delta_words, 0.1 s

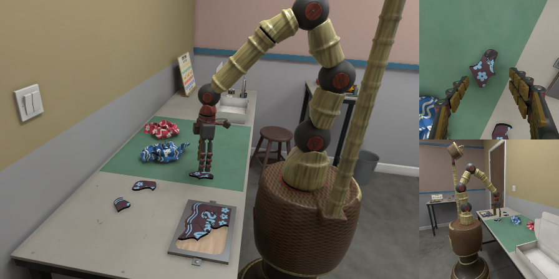R -1 579 998, -5 100 -1, 22 0 -98, 77. Base. Camera 653, 2 43 90, 100 -5 0

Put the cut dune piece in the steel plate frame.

R right 4 down 3 away 17 tipaway 1 cw 2 B500500500
